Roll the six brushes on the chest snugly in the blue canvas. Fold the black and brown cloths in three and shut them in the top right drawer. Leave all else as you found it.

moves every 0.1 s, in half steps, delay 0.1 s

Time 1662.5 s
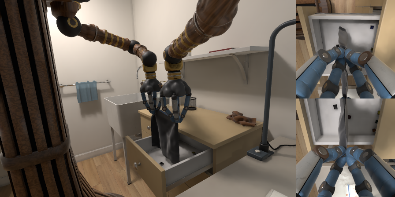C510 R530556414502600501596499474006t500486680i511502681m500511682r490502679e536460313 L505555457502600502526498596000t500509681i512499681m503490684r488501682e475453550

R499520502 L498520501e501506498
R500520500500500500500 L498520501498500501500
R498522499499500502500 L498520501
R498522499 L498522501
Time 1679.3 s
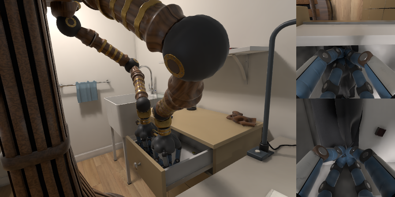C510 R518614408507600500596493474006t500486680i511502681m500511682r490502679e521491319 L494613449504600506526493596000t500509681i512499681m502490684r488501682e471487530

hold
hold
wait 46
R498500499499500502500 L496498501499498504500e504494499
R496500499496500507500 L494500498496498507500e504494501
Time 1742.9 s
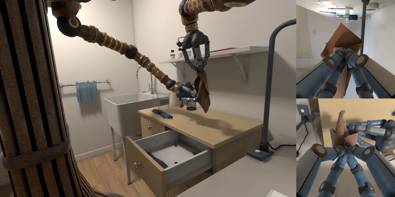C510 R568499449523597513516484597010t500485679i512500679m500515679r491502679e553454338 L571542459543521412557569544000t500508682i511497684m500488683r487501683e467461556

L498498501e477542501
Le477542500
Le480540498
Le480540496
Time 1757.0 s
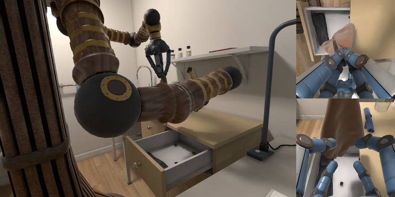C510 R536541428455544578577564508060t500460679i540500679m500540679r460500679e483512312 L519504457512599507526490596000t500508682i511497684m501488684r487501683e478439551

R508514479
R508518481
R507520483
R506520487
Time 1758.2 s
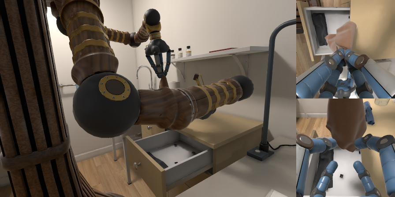C510 R539548423455544578577564508060t500460679i540500679m500540679r460500679e482512312 L519504457512599507526490596000t500508682i511497684m501488684r487501683e478439551

hold
hold
hold
hold
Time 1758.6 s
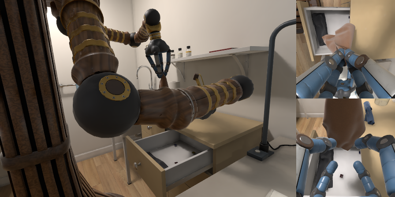C510 R539548423455544578577564508060t500460679i540500679m500540679r460500679e482512312 L519504457512599507526490596000t500508682i511497684m501488684r487501683e478439551

hold
hold
hold
hold
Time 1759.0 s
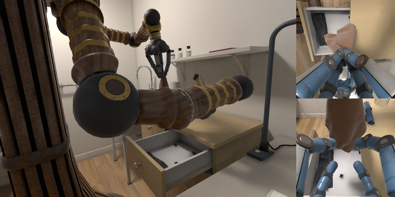C510 R539548423455544578577564508060t500460679i540500679m500540679r460500679e482512312 L519504457512599507526490596000t500508682i511497684m501488684r487501683e478439551

hold
hold
hold
hold
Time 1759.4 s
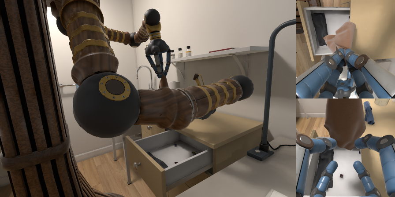C510 R539548423455544578577564508060t500460679i540500679m500540679r460500679e482512312 L519504457512599507526490596000t500508682i511497684m501488684r487501683e478439551

hold
hold
hold
hold
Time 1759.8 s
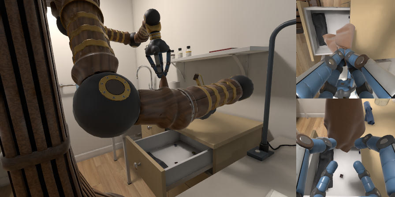C510 R539548423455544578577564508060t500460679i540500679m500540679r460500679e482512312 L519504457512599507526490596000t500508682i511497684m501488684r487501683e478439551

hold
hold
hold
hold
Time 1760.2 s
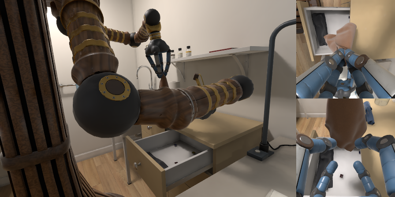C510 R539548423455544578577564508060t500460679i540500679m500540679r460500679e482512312 L519504457512599507526490596000t500508682i511497684m501488684r487501683e478439551

hold
hold
hold
hold
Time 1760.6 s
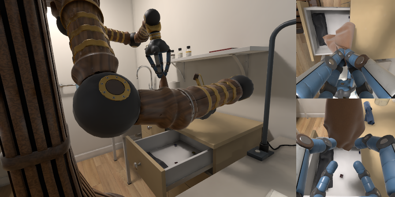C510 R539548423455544578577564508060t500460679i540500679m500540679r460500679e482512312 L519504457512599507526490596000t500508682i511497684m501488684r487501683e478439551

hold
hold
hold
hold
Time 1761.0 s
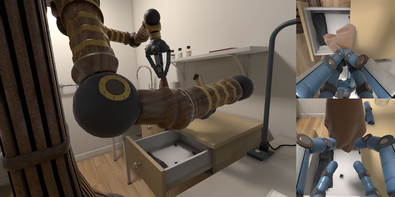C510 R539548423455544578577564508060t500460679i540500679m500540679r460500679e482512312 L519504457512599507526490596000t500508682i511497684m501488684r487501683e478439551

hold
hold
hold
hold
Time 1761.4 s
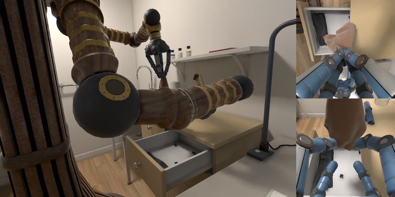C510 R539548423455544578577564508060t500460679i540500679m500540679r460500679e482512312 L519504457512599507526490596000t500508682i511497684m501488684r487501683e478439551

hold
hold
hold
hold
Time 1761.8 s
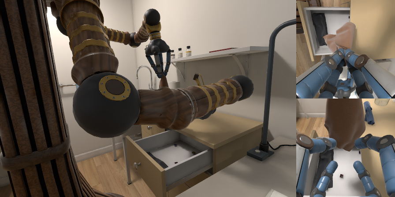C510 R539548423455544578577564508060t500460679i540500679m500540679r460500679e482512312 L519504457512599507526490596000t500508682i511497684m501488684r487501683e478439551

hold
hold
hold
hold
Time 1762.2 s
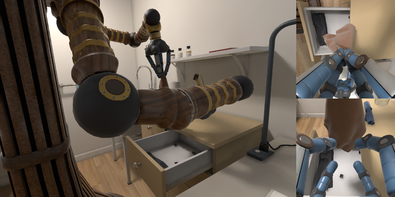C510 R539548423455544578577564508060t500460679i540500679m500540679r460500679e482512312 L519504457512599507526490596000t500508682i511497684m501488684r487501683e478439551

hold
hold
hold
hold
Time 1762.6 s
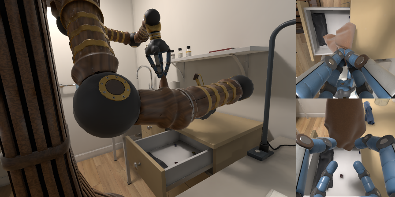C510 R539548423455544578577564508060t500460679i540500679m500540679r460500679e482512312 L519504457512599507526490596000t500508682i511497684m501488684r487501683e478439551

hold
hold
L498500499501500504500
L498500499500500508500
L498498499501500511500
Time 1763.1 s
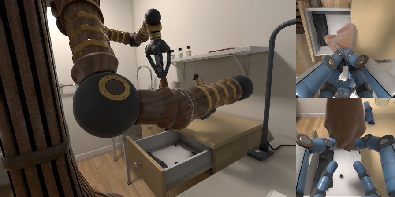C510 R539548423455544578577564508060t500460679i540500679m500540679r460500679e482512312 L519504457508599507526491596000t500508682i511497684m501488683r487501683e478439550

L496498499500502515500
L498498499501502519500
L498498499500502521500e513494483
L498498499501502523500e519474478
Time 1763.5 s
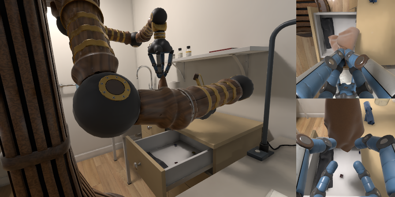C510 R539548423455544578577564508060t500460679i540500679m500540679r460500679e482512312 L519504457494600507528495596000t500508682i511497684m501488683r487501683e481438547

L498500499501502523500e519466478
L501500498501502523500e517478478
L500498500500502523500e517476476
L498500499499502525500e518474474
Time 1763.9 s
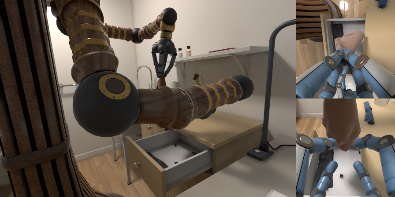C510 R539548423455544578577564508060t500460679i540500679m500540679r460500679e482512312 L519505456476597508530499595000t500508682i511497684m501488683r487501683e484432542

L498498499501502525500
L498498499501504523500e520480468
L498502499501502523500e520476466
L501498498501502523500
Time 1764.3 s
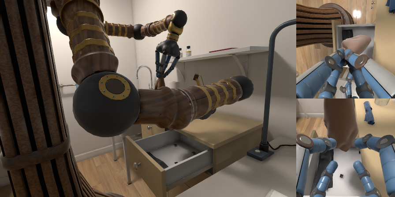C510 R539548423455544578577564508060t500460679i540500679m500540679r460500679e482512312 L518504456459590510532504595000t500508682i511497684m501488683r487501683e489427536

L499498498500502521500e518492466
L496502499501502519500e518490468
L498500501501502517500e515492471
L498500501500502513500e512490472
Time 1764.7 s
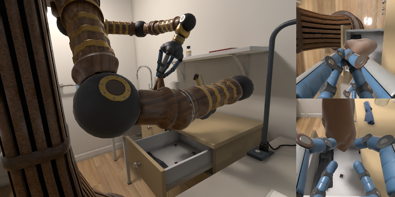C510 R539548423455544578577564508060t500460679i540500679m500540679r460500679e482512312 L518504456446584511532509594000t500508682i511498684m501488683r487501683e492425529

L498500499500500508500
Le506496485
hold
hold
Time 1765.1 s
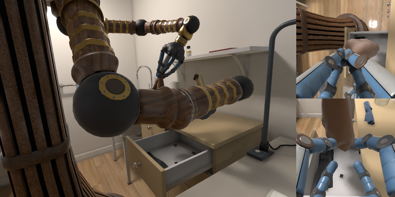C510 R539548423455544578577564508060t500460679i540500679m500540679r460500679e482511312 L518505456444582511532510594000t500508682i511498684m501488683r487501683e493424527

hold
hold
L498498501
hold
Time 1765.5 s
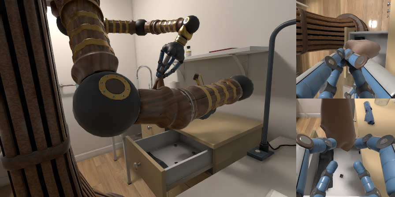C510 R539548423455544578577564508060t500460679i540500679m500540679r460500679e482511312 L518505456444582511532510594000t500508682i511498684m501488683r487501683e493424527

hold
hold
hold
hold
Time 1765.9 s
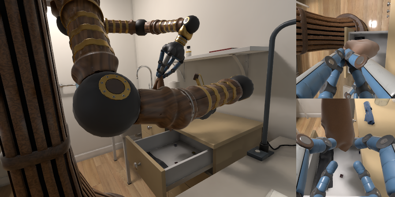C510 R539548423455544578577564508060t500460679i540500679m500540679r460500679e482511312 L518505456444582511532510594000t500508682i511498684m501488683r487501683e493424527

hold
hold
hold
hold
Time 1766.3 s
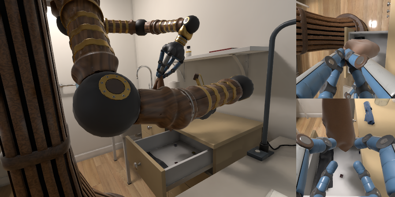C510 R539548423455544578577564508060t500460679i540500679m500540679r460500679e482511312 L518505456444582511532510594000t500508682i511498684m501488683r487501683e493424527

hold
hold
hold
hold
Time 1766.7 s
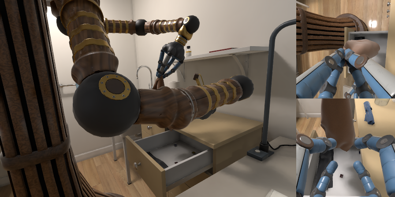C510 R539548423455544578577564508060t500460679i540500679m500540679r460500679e482511312 L518505456444582511532510594000t500508682i511498684m501488683r487501683e493424527

hold
hold
R498498501501498498500 L496498501499506496500
R498498501503498497500 L494496500498512491500
R498498499504498495500 L494496500499516489500
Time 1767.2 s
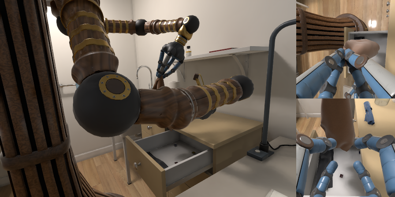C510 R539548423455544578577563509060t500460679i540500679m500540679r460500679e482512313 L518505456446583512535509593000t500508682i511498684m501488683r487501683e493423528

R496498499504496493500 L494496500499516489500
R498498499504494493500 L496496501497516489500
R500498500506496493500 L496498501496516491500
R499498502506496493500 L496498501496518491500
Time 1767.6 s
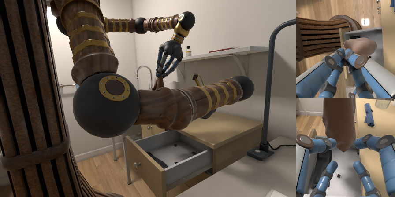C510 R539548423454543578580559514060t500460679i540500679m500540679r460500679e482512313 L518504456455588517547507588000t500508682i511498684m501488683r487501683e492420529

R498498499505494491500 L494498498496520491500
R498498499505494491500 L494496500496520493500
R500500500507494490500 L494496500496520493500
R500500500509494490500 L496496501496520491500
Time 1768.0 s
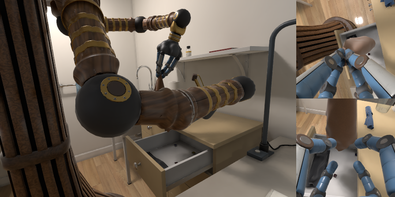C510 R540548422454542578582553520060t500460679i540500679m500540679r460500679e482513314 L518504456463591521560506580000t500507682i511497684m501488683r487501683e492418530

R499498502509492490500 L494498500496522493500
R499498502508492488500 L494498500494522492500
R498498501508492486500 L494498500494522492500
R498498499510492486500 L493496502493524494500
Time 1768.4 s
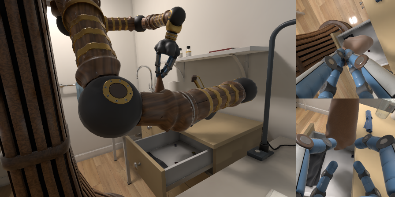C510 R540548423453541578586543529060t500460679i540500679m500540679r460500679e483513315 L517504456473594523574505567000t500507682i511497684m501488683r487501683e491416531

R500498500510490486500 L495496503495524494500
R502498501510490486500 L496498501495524494500
R500498500511490484500 L494498500493526494500
R500500500511490484500 L493498502493526494500
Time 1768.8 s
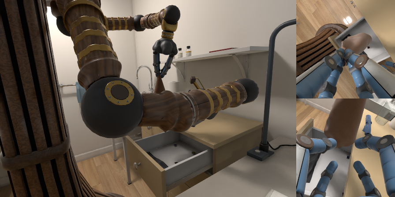C510 R541548422452539578587530539060t500460679i540500679m500540679r460500679e484514317 L517504456482596523586504551000t500507682i511497684m501488684r487500682e489415533

R499498502511488482500 L493498502493526494500
R499498502513488483500 L495498503493526496500
R500498500513488483500e514502502 L495496503493528496500
R500500500511488482500 L496496501493528496500
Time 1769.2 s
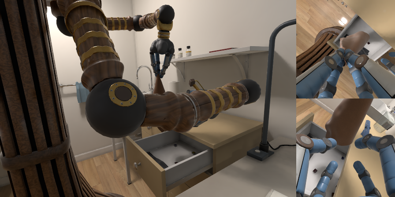C510 R542548422449538578586515549060t500460679i540500679m500540679r460500679e485515318 L517504456490597521595503532000t500507682i511497684m501488684r487500682e488415537

R502498501512488481500 L496498501492528498500
R502498501514488481500 L495498503492528498500
R499500502513488483500 L495498503494528498500
R499500502513488483500 L495498503494530498500
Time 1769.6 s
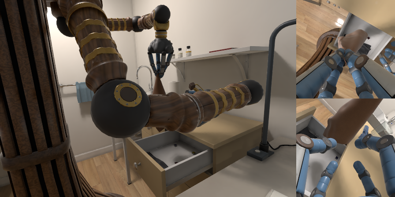C510 R542548422447537577582498557060t500460679i540500679m500540679r460500679e487515320 L517504456496598518599502511000t500507682i511497684m501488684r488500682e486415540

R500498500514488481500 L495498503494530498500
R500498500514490481500 L495498503494530498500
R499498502511490483500 L496498501494530498500
R499498502511488482500 L495498503494530500500
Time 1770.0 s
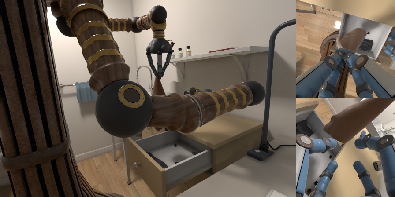C510 R543548422446536576576483562060t500460679i540500679m500540679r460500679e488516321 L517504456500599515600502491000t500507682i511497684m501488684r488500682e483415543

R501500502514488481500 L495496503496530501500
R501500502514488481500e517494505 L497498503496530501500
R500498500511488482500 L498498501496532501500
R500498500511488482500 L496498501496532501500
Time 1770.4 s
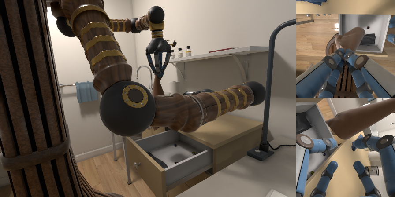C510 R543548423444537574565464567060t500460679i540500679m500540679r460500679e490515322 L517503457502599511594502465000t500507682i511497684m501487684r488500682e482415546

R499498502514488481500 L495498503496532501500
R499498502514488481500 L495498503498532499500
R499498502513488483500 L495498503498532499500
R501498502513488483500 L496498501498532501500
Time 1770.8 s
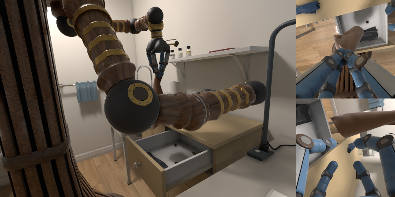C510 R544548423442536573553449568060t500460679i540500679m500540679r460500679e492516324 L516503457504600508582501443000t500507682i511497684m501487684r488500682e480415548

R501500502512488481500 L498498501498532501500
R499500502512488481500 L497498503500532500500
R498498501513490483500 L495498503500530500500
R498498501507494490500 L496498501500518500500
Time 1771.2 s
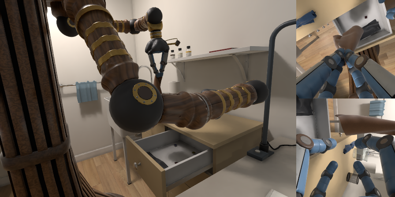C510 R545549423441537571541437567060t500460679i540500679m500540679r460500679e493516325 L516503457505600506568501427000t500507682i511497684m501487684r488500682e479415550

R498498501
hold
R498498501500500500500
hold
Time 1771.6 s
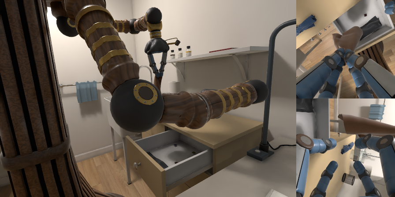C510 R545549423441538571538435566060t500460679i540500679m500540679r460500679e493516325 L516503457505600506564501423000t500507682i511497684m501487684r488500682e479415550

R498498501502498499500 L498498501500504500500
R498498501509494492500 L496498501500516500500
R499498502512492487500e512496503 L496498501500526500500
R499498502515490484500 L495498503501532498500
